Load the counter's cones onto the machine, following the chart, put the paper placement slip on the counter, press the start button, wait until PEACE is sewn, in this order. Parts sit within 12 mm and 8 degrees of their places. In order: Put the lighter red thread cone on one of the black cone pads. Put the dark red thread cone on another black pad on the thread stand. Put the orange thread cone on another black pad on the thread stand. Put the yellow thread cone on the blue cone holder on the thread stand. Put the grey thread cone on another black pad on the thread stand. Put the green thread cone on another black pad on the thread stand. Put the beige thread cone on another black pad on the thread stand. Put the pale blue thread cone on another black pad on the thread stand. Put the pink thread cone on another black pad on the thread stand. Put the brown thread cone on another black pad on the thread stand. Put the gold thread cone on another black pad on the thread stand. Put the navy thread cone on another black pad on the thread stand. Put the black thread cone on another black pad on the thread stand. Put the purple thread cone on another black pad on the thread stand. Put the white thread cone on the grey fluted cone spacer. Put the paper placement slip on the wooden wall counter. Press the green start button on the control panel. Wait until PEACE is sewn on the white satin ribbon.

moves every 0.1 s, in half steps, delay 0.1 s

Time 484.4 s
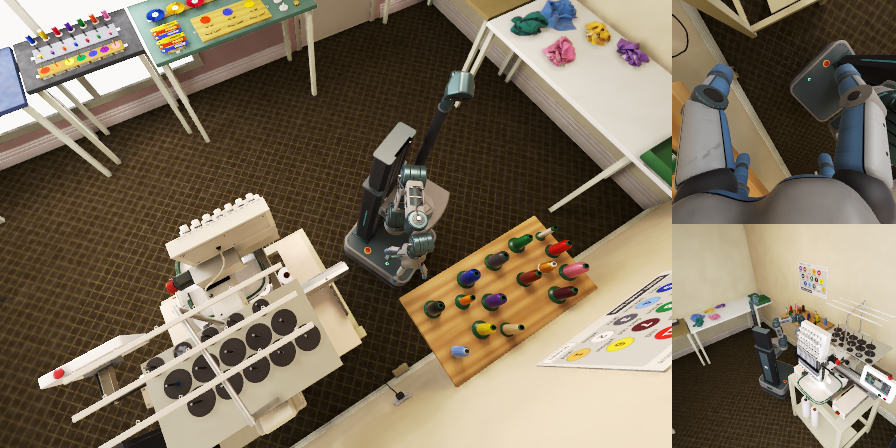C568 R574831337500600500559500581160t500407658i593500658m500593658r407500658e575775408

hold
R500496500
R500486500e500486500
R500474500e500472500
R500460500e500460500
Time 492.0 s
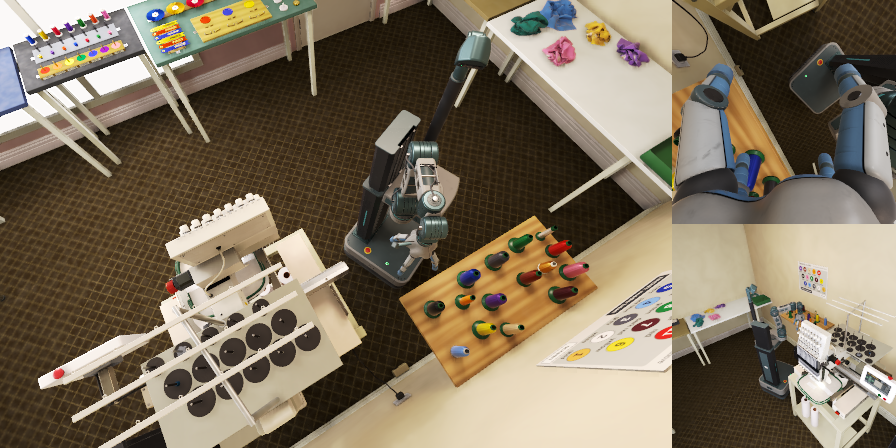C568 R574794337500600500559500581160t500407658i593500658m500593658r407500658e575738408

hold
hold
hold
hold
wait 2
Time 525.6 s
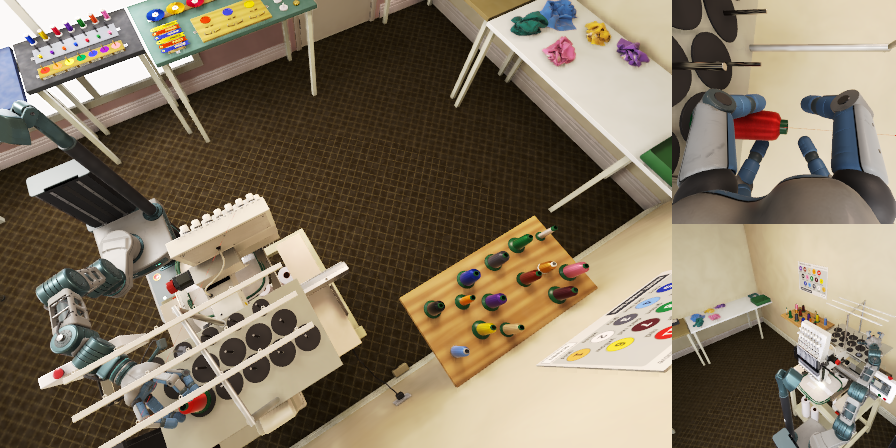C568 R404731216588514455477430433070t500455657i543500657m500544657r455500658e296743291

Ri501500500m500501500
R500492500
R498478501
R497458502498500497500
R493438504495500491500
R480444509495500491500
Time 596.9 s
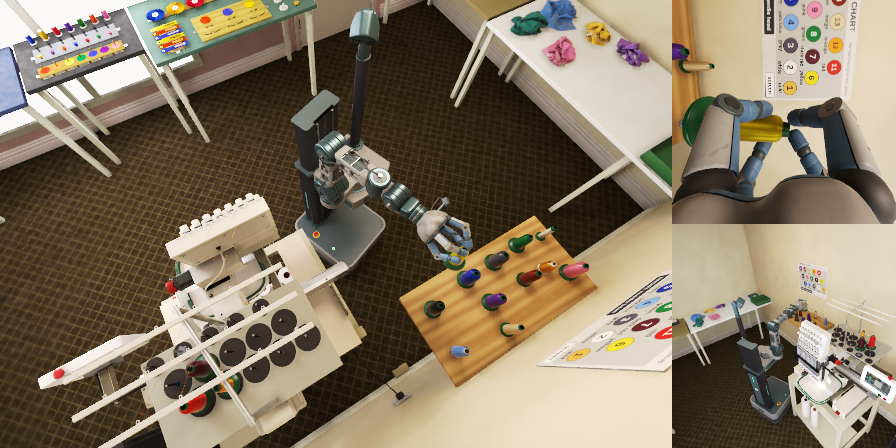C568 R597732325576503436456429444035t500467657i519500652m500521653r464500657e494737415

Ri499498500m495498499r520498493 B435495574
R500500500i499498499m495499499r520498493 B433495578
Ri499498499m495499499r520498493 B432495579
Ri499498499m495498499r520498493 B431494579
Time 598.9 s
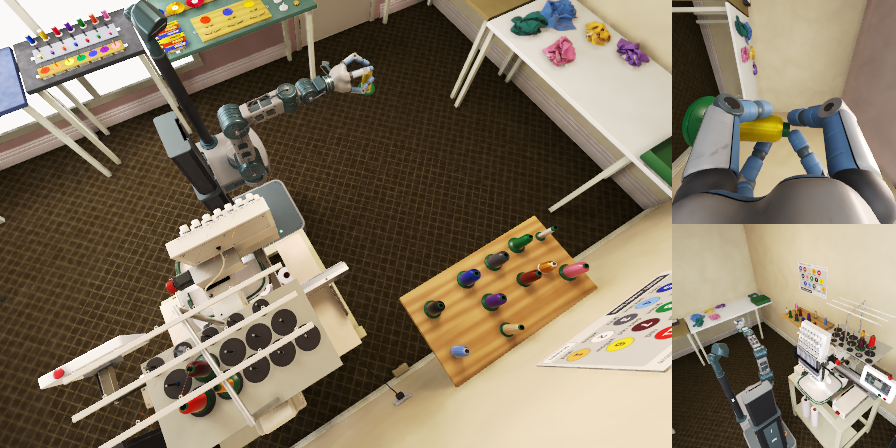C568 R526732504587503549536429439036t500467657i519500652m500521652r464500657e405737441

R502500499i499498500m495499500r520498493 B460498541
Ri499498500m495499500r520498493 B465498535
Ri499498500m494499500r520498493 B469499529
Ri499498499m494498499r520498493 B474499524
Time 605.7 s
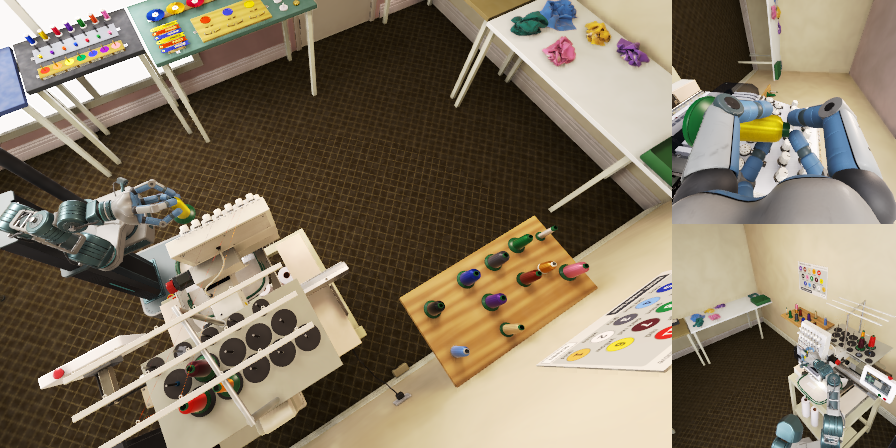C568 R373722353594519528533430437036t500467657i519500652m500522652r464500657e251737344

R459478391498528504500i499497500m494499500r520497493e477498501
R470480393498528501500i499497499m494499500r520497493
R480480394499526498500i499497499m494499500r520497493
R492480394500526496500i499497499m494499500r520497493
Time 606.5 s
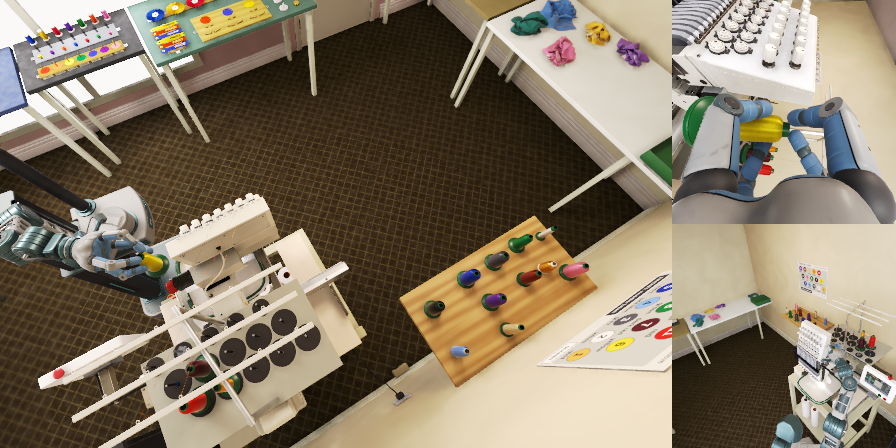C568 R366713305598516491505428431036t500467657i519500651m500521652r464500657e249737342

R537486379497520488500i499497500m494500500r520497493
R538486377496520486500i499497500m494499500r520497493
R535488376496518486500i499497499m494499499r520497492
R532490375496518486500i499497499m494499499r520497492
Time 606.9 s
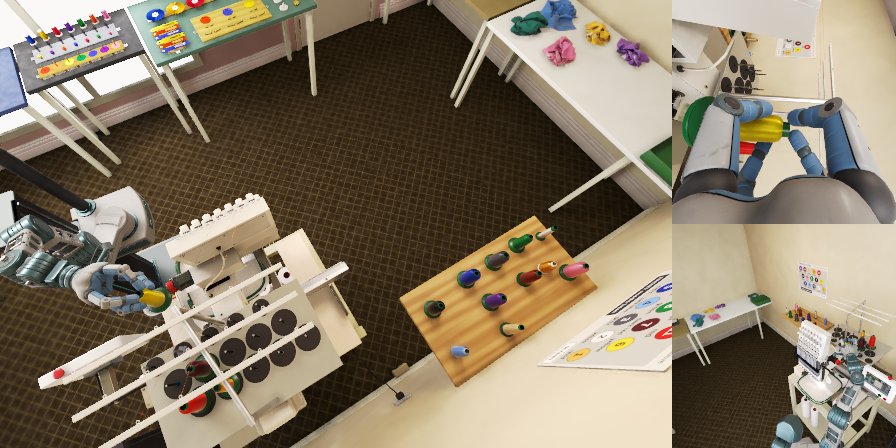C568 R374710279597508477490427433036t500467657i519500652m500522653r464500657e260737332

R528494376494518487500i499497499m494499499r520497492e551526435
R524498381495518489500i499497500m494499500r520497493
R514502384496516490500i499497500m494500500r520497493
R512504393495516492500i499497500m494500500r520497493
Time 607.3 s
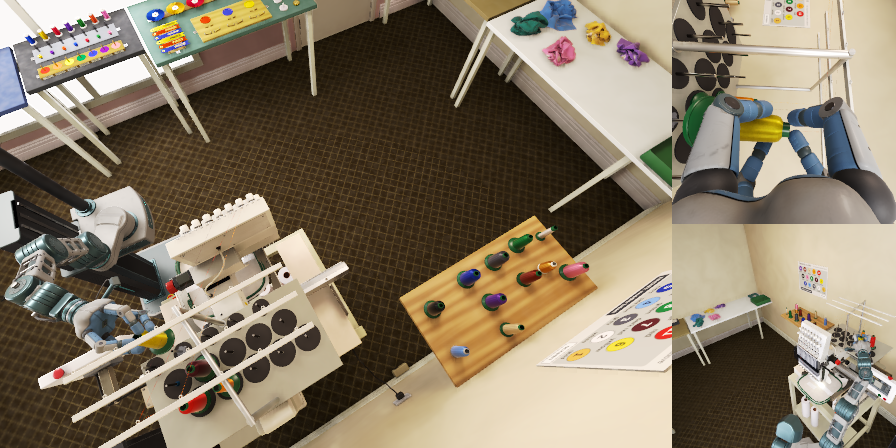C568 R379709253594500465476426437036t500467657i519500652m500522652r464500657e272743318

R512506403495516492500i499497500m494499500r520497493
R508506416496514493500i499497500m494499500r520497493
R505506437497512495500i499497499m494499500r520497493
R506506458500510496500i499497499m494499500r520497493
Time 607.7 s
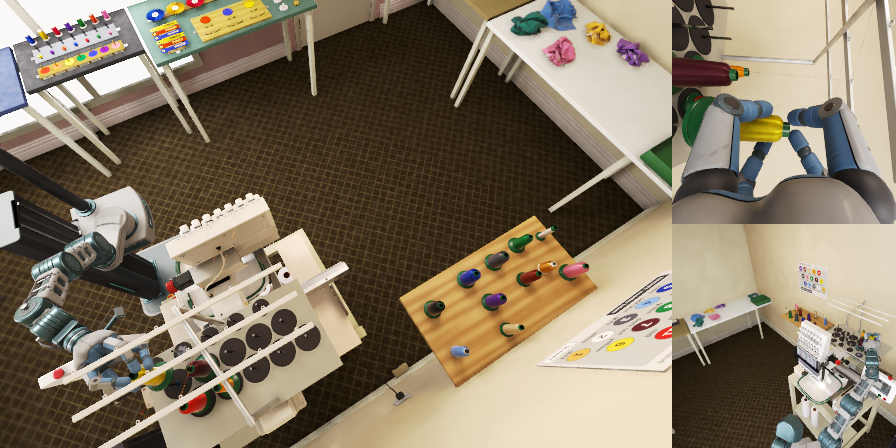C568 R381711233590494456467425442036t500467657i519500652m500522653r464500657e282750307

R503500482i499497499m494499499r520497492
Ri499497499m494499499r520497492
R500500500i499497500m494499500r520497493
Ri499497500m494499500r520497493
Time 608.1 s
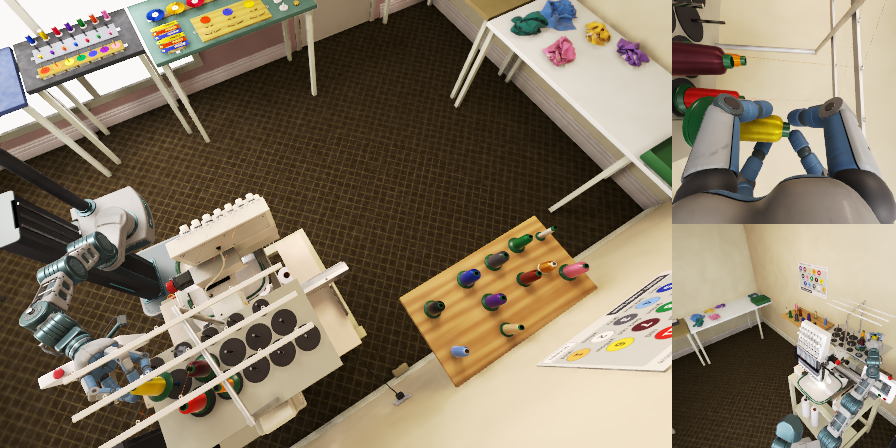C568 R382711229588493453464426443036t500467657i519500652m500522652r464500657e284752305

Ri499497500m494499500r520497493
R503500501i499497499m494499499r520497492
R507502503i499497499m494499499r520497492
R507508503500498500500i499497499m494499499r520497492
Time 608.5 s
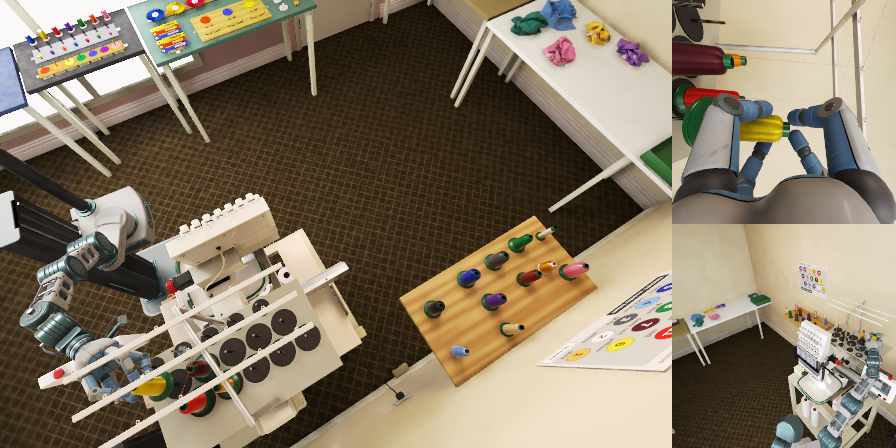C568 R382711229588493453464426443036t500467657i519500652m500522652r464500657e285752305

R503512501i499497500m494500500r520497493
R499518498i499497500m494500500r520497493
R502526499499500503500i499497500m494500500r520497493
R506530498502500506500i499497500m494499500r520497493
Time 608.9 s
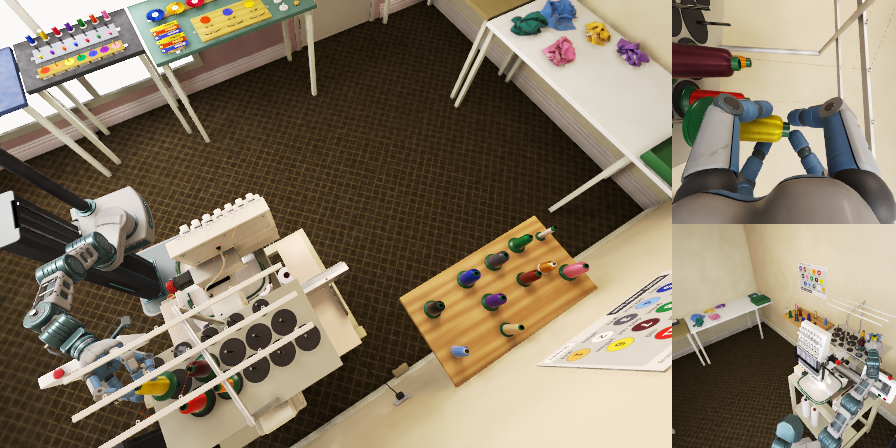C568 R383715229588493454464426443036t500467657i519500652m500522652r464500657e284752305

R510532496505500508500i499497499m494499500r520497492
R513536494506500510500i499497499m494499500r520497493e509512492
R513538494506500513500i499497499m494499500r520497493
R511538495506500513500i499497500m494499500r520497493
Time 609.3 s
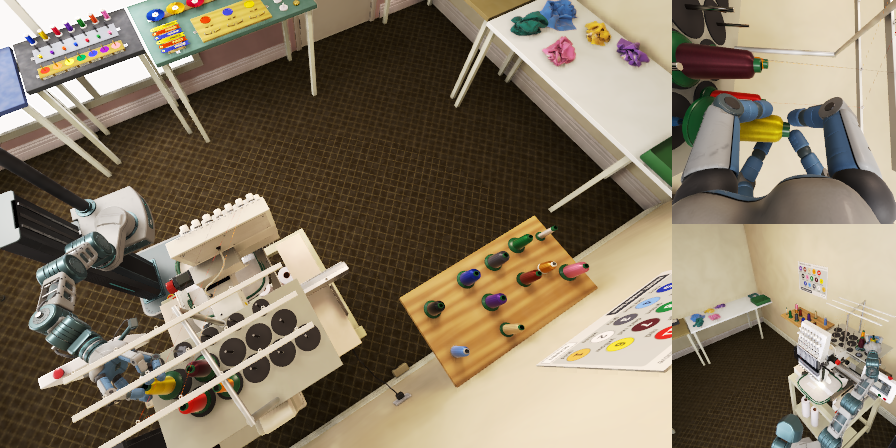C568 R385722228589500454469426441036t500467657i519500652m500522653r464500657e284752305

R510536496506500513500i499497500m494499500r520497493
R506532498506500510500i499497500m494499500r520497493
R503526498i499497499m494499499r520497492
R502520499502500503500t499510497i499497499m494499499r520497492
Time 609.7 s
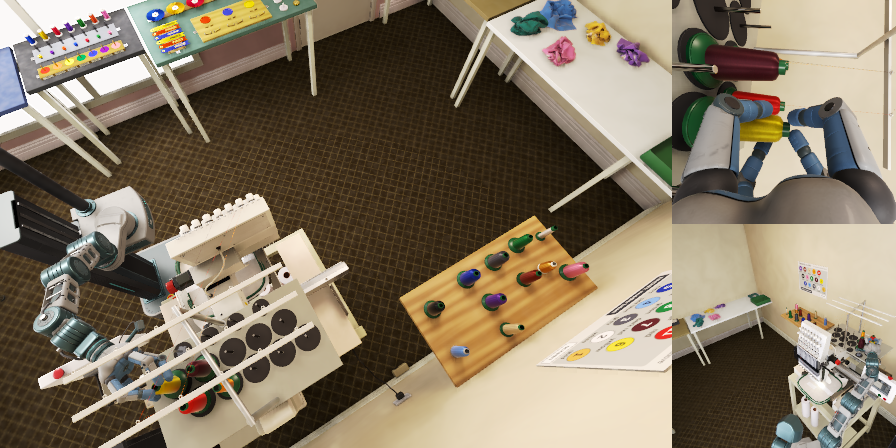C568 R387730227588509454475426438036t500467657i519500652m500522653r464500657e286754304

R500512500i499497499m494499499r520496492
Ri499497500m494500500r520496493
Ri499497500m494500500r520496493
Ri499497500m494500500r520496493
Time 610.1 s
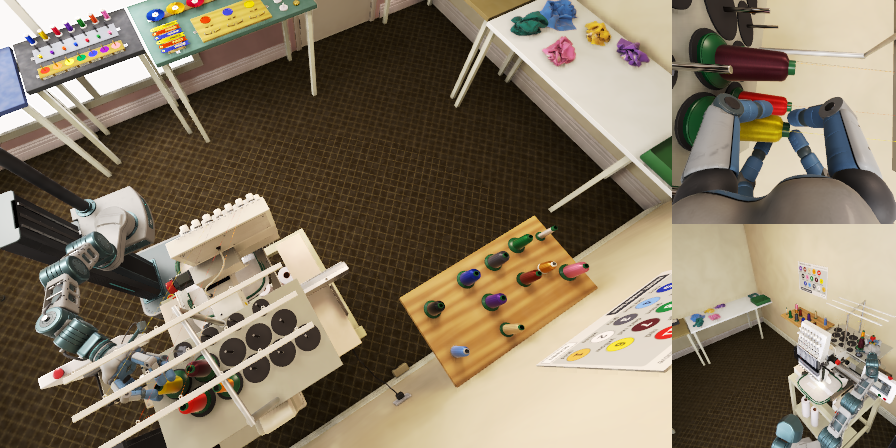C568 R387732227588510454476426437036t500467657i519500651m500522652r464500657e285754305

R501500502i499497500m494499500r520496493
Ri499497500m494499500r520496493
Ri499497500m494499500r520496493
Ri499497499m494500500r520496493
Ri499497499m494500500r520496493
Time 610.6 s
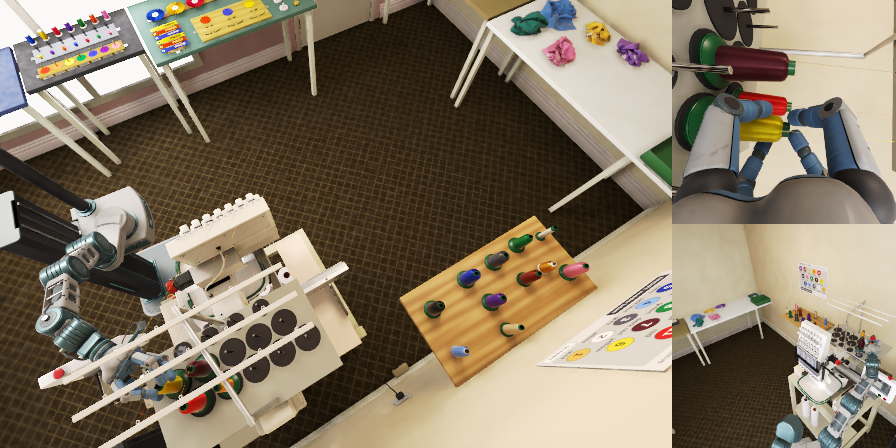C568 R387732227588510454476426437036t500467657i519500652m500522653r464500657e285753305

Rt500506498i499498500m497500500r513498496
Rt500501500i500499500m499500500r503499499
Rt500498500i502500500m500501500r498500500
Rt500496500i504500500m500504500r497500500
Rt500494500i510500502m500510502r494500500
Rt500491500i516500504m500515503r491500500
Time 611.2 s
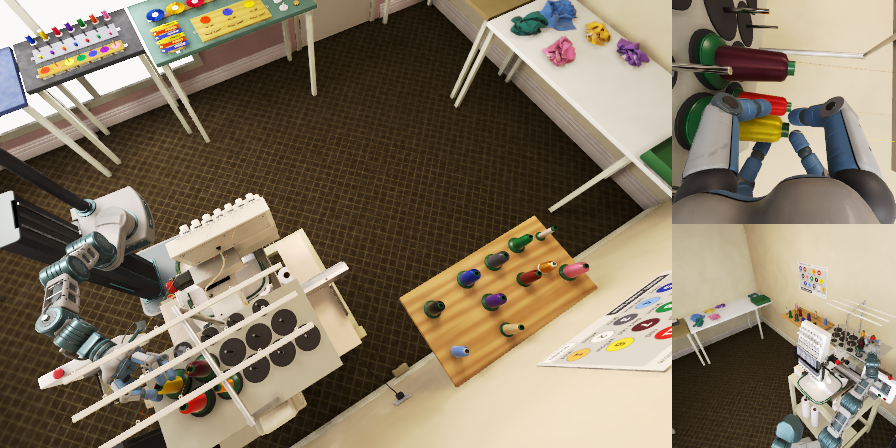C568 R387732227588510454476426437041t500463657i522500652m500524653r461500657e285753305

Ri517500504m500515504r492500500
Rt500497500i513500503m500511503r498500500
Rt500501500i508500502m500507502r503500500
Ri505500501m500504501
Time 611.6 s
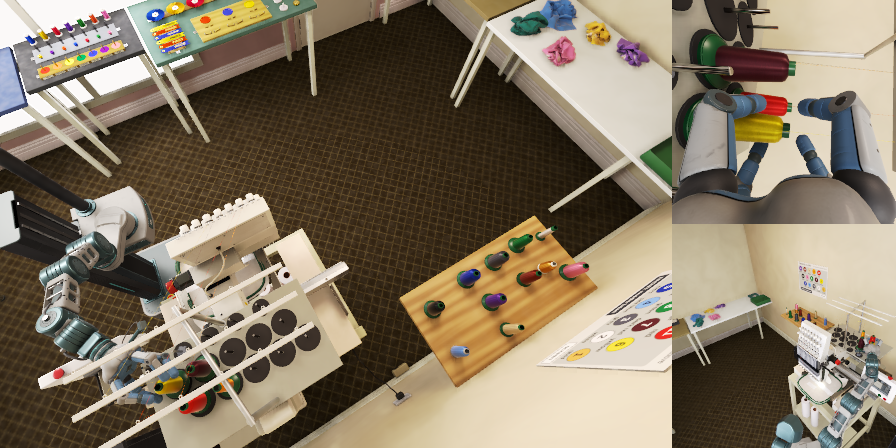C568 R387732228588510454476426437064t500456657i539500656m500539657r454500657e286753305

Rt500501500i503500501
Rm500502500
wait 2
R498490501499500498500
R498478501498500497500
R493456504495500492500
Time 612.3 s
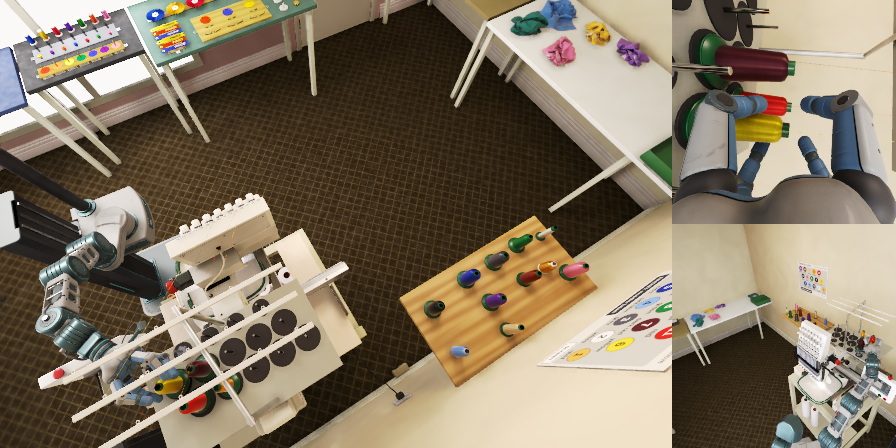C568 R387731227588510454475426437066t500457657i542500657m500543657r457500657e286753305

R485438510491500482500
R478442528
R475462549499502498500
R476472574504502510500e458460557
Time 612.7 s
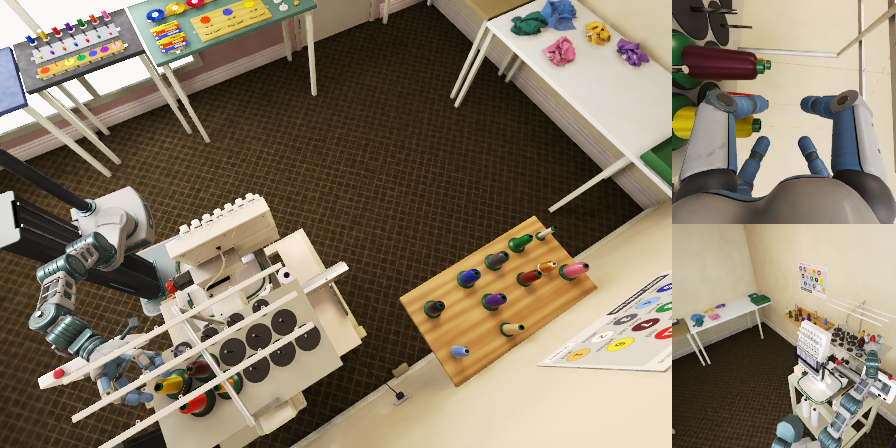C568 R384721230589500454469426441066t500457657i542500657m500543657r457500657e283751307

R474474597507500515500
R468472613510500515500
R467474623510498515500t500497500i503500500m500503500r497500500
R471480630509496514500t500490500i510500500m500510500r490500500
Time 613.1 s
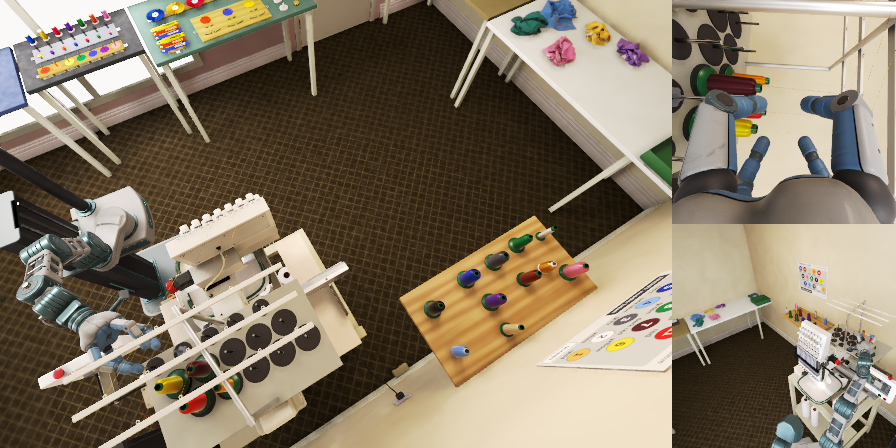C568 R378715249588509453474426438066t500457657i542500657m500543657r457500657e273742321

R470484628508494512500
R468488629506492510500r493500500
R467492630505490508500
R468498629505488504500e437500550
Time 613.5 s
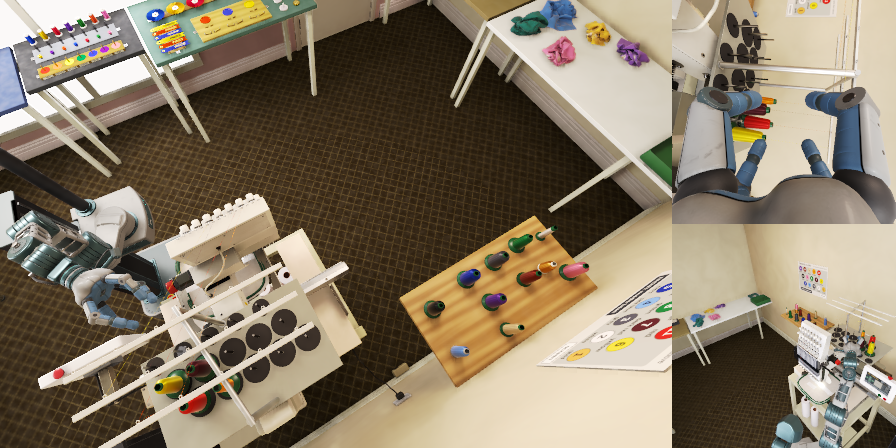C568 R371712276589518458483428433084t500448657i551500657m500551657r449500657e262737337

R473504629504486502500e438508537
R479508627502482503500e447514529
R488512626502480503500e458520520
R500518623501478502500e472522508
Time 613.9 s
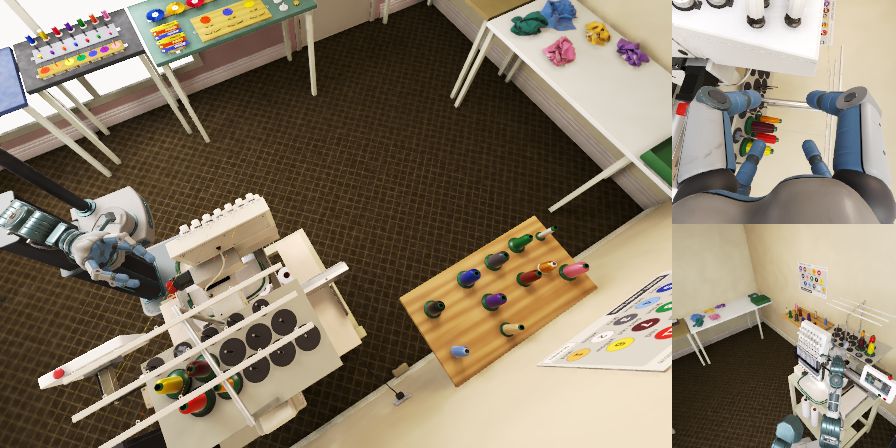C568 R365712304592521467491429430086t500448657i552500657m500552657r448500657e249738347

R510522619503478501500e486524500
R523526614503478501500
R535528608503478501500
R546528601500480500500
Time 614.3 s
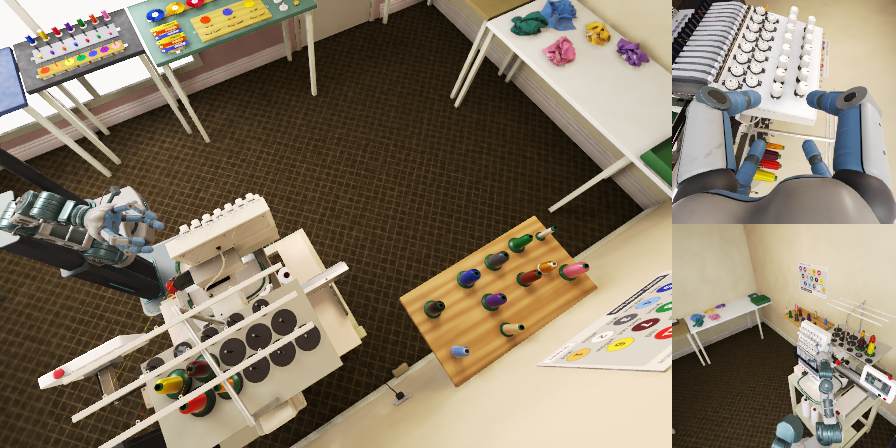C568 R367717329596521482502430429086t500448657i552500657m500552657r448500657e245743347

R552526597500484500500
R564528597501486502500
R575530599503490501500
R581530598502492499500
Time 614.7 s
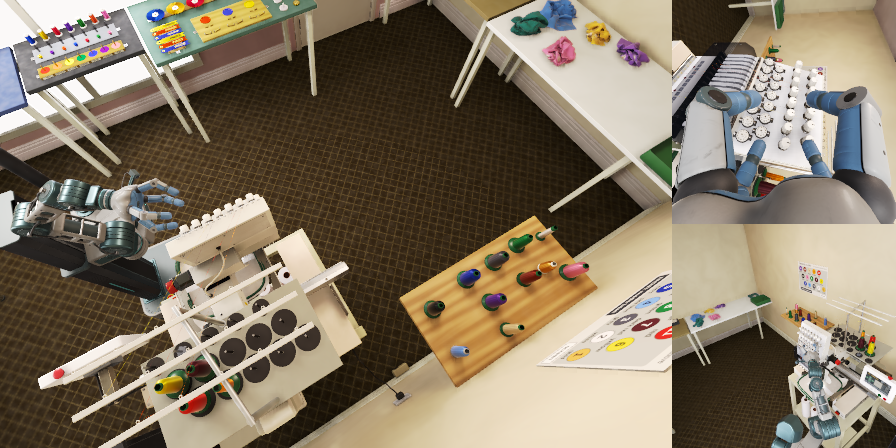C568 R378722351598521495511430429086t500448657i552500657m500552657r448500657e253745348

R582530599
R573526589500498500500e571482526
R561524577
R545518556
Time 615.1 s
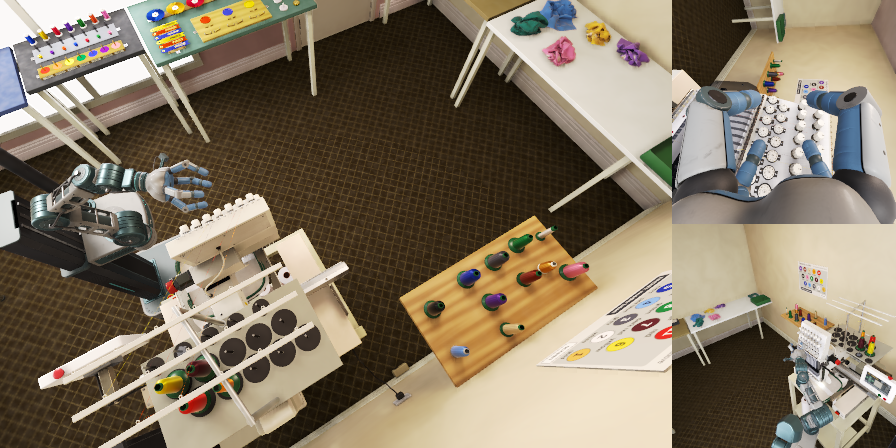C568 R395729371598522499514431429086t500448657i552500657m500552657r448500657e268742354

R530512540
R515506524
hold
R500500500
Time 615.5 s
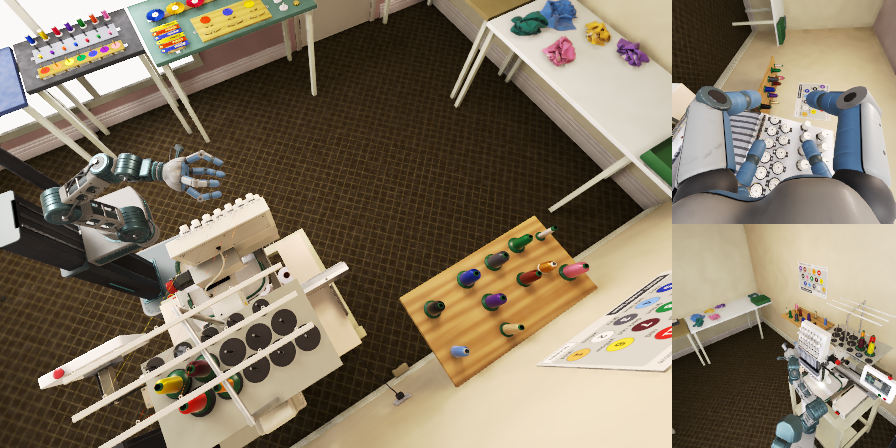C568 R402732380598522498514431429086t500448657i552500657m500552657r448500657e276740358

R500500500
hold
B501500501
B507500505
B516500511
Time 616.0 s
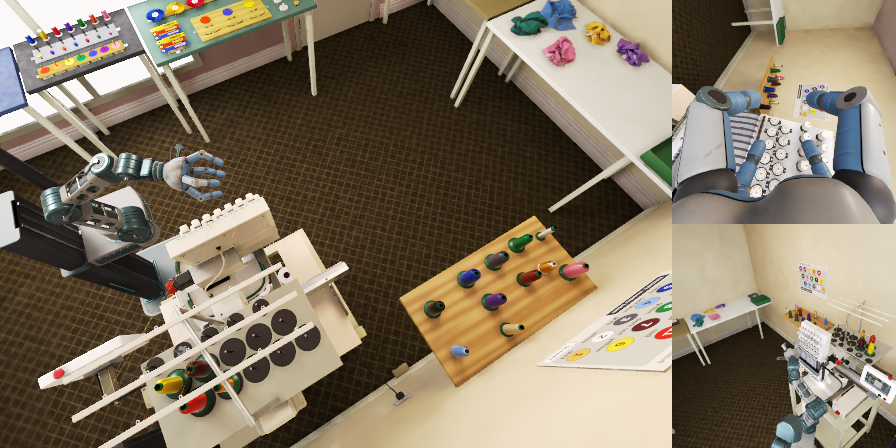C568 R402732381598521499514431429086t500448657i552500657m500552657r448500657e276740359

B526500519
R504502502500500500500 B536501526
R502500503 B544501532
B551502535
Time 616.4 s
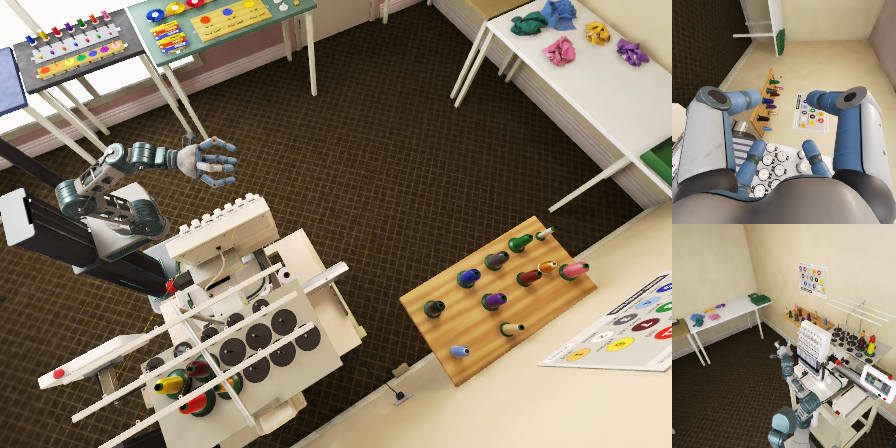C568 R413731397598521505519431430086t500448657i552500657m500552657r448500657e286740365

B557502539
B562502543
B566503545
B567503547
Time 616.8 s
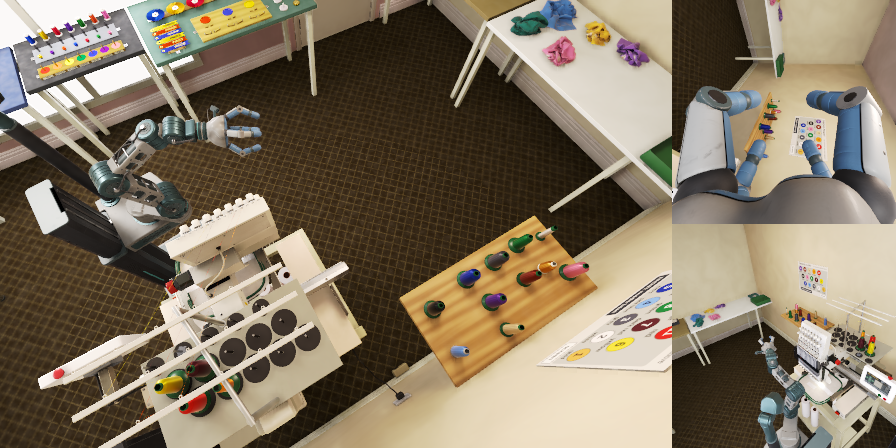C568 R431732432596521517527431433086t500448657i552500657m500552657r448500657e308740384

B567503546
R498500501 B565503544
B562503543
R498500500 B558502539
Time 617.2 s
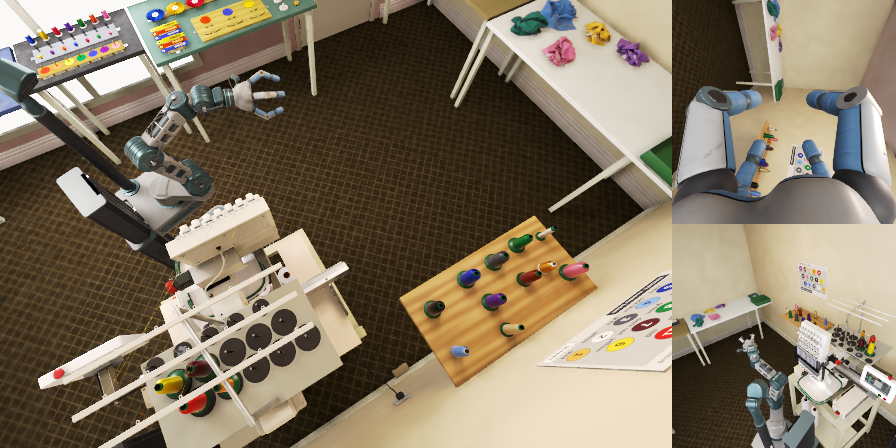C568 R446732475593521531537431438086t500448657i552500657m500552657r448500657e332740409

B552502534
B544502531
B536501525
R497498496 B527501517
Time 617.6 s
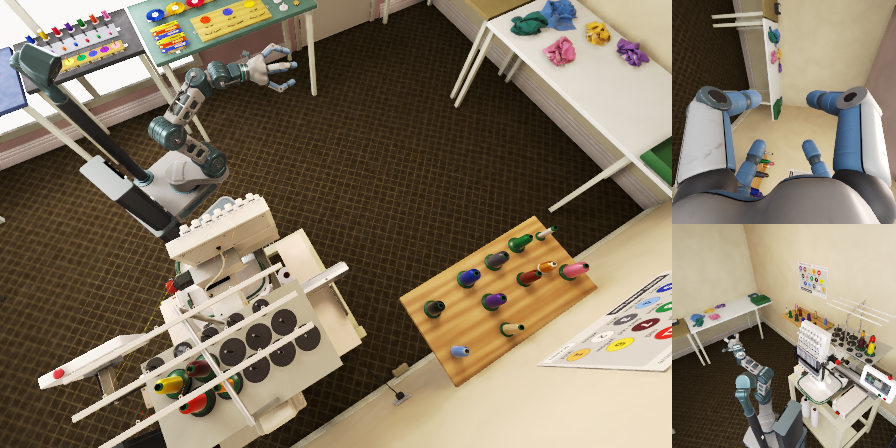C568 R453732504589521540543431442086t500448657i552500657m500552657r448500657e347740431

B517501511
R499498494 B508500505
B505500497
B510500489
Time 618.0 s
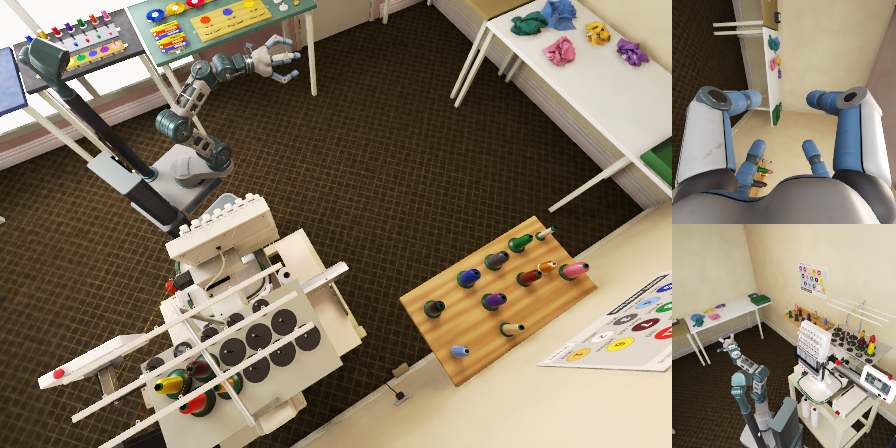C568 R455732515588521543544431443086t500448657i552500657m500552657r448500657e352740439

B519500479
B529500468
R504502501 B537499458
B543498450
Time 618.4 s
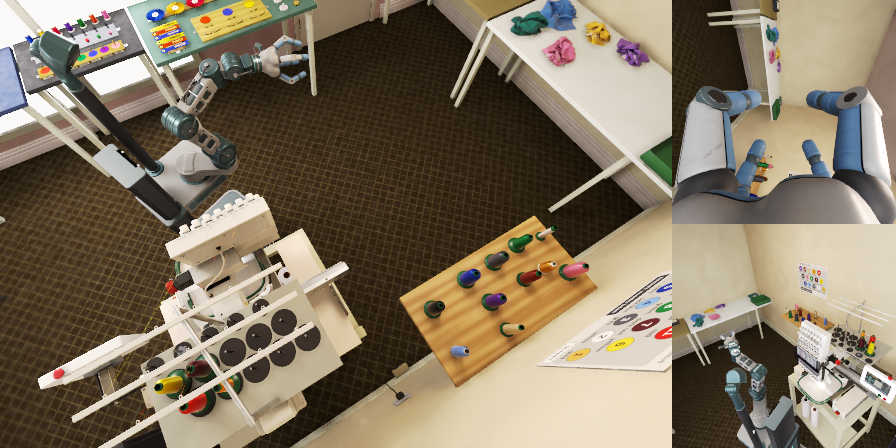C568 R466732513590521537541431440086t500448657i552500657m500552657r448500657e357740443

B549497444
R502500498 B556497439
B561496434
B564496429
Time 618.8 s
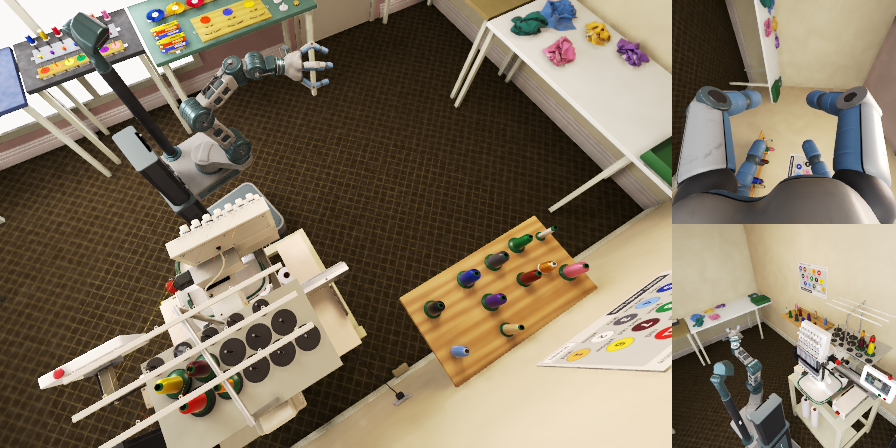C568 R491731503595521521530431434086t500448657i552500657m500552657r448500657e371740452

B567495427
B569495426
B569495426
B569495427
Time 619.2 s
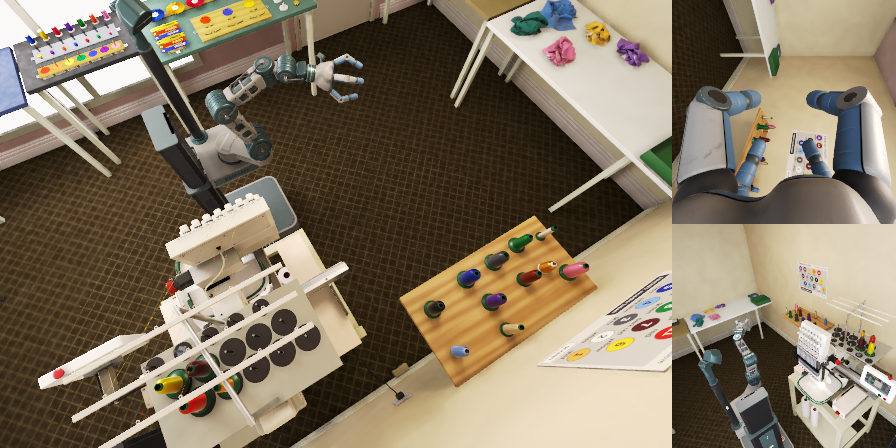C568 R522732484598521499514431429086t500448657i552500657m500552657r448500657e392740461

B567495429
B564495432
B561495437
B556496443
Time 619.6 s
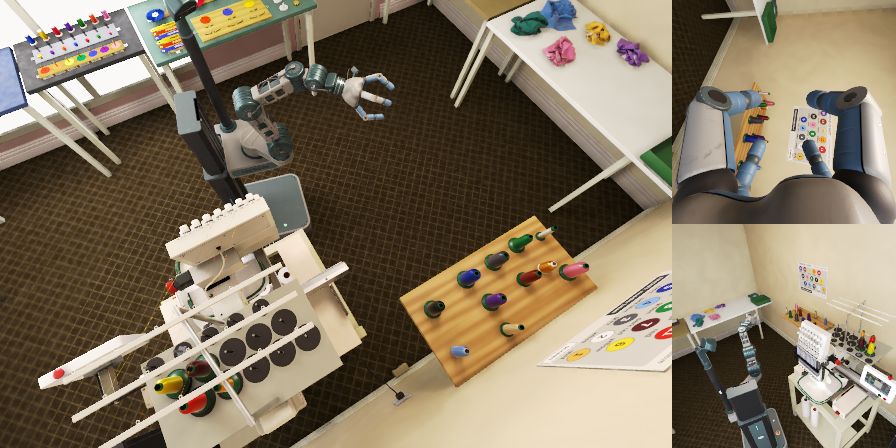C568 R546732459595521477498431428086t500448657i552500657m500552657r448500657e415740465

R500500500 B550497450
B544497456
B537498462
B529498471
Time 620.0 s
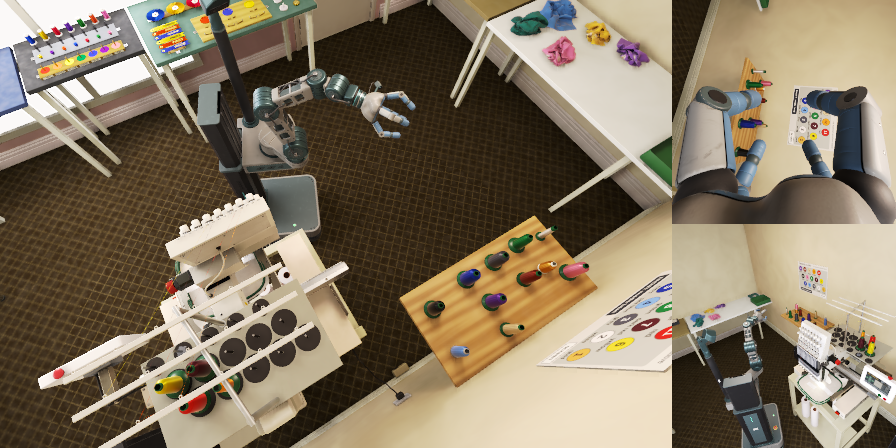C568 R560732438590521463487431429086t500448657i552500657m500552657r448500657e433740465

B520498481
R496498502 B512499489
R498498503
hold
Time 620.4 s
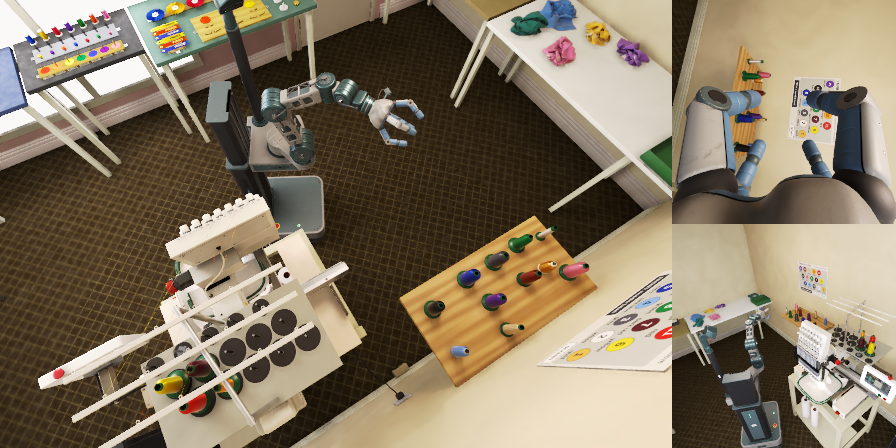C568 R565732432588521458483431430086t500448657i552500657m500552657r448500657e441740464

hold
R500500500
hold
hold
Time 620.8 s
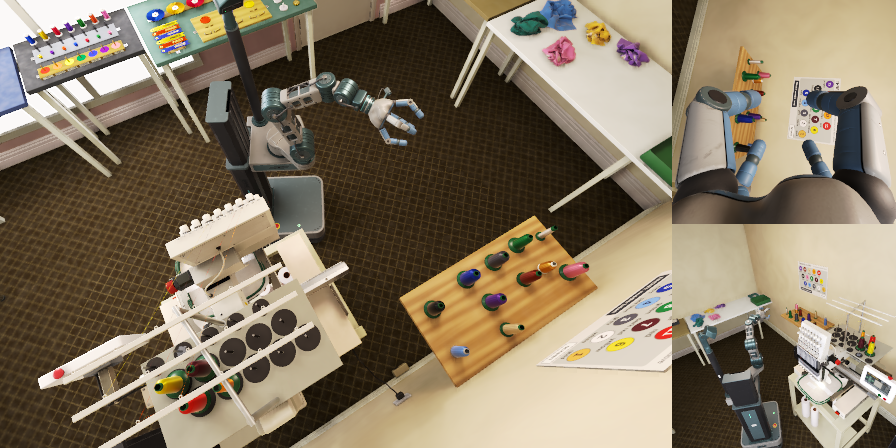C568 R565732432588521458483431430086t500448657i552500657m500552657r448500657e441740464

hold
hold
hold
B500500500
B502500498
